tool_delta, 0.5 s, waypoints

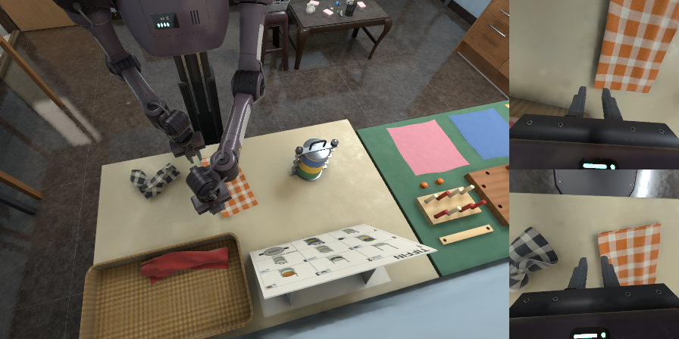R -221 775 503, 8 100 3, 94 -9 34, 22. L -119 774 300, 7 100 4, 88 -8 46, 26. Base. Camera 844, 1 86 51, 100 -1 0

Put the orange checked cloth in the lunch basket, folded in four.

R470494467507497569522 L534597476507502431519 B500500500
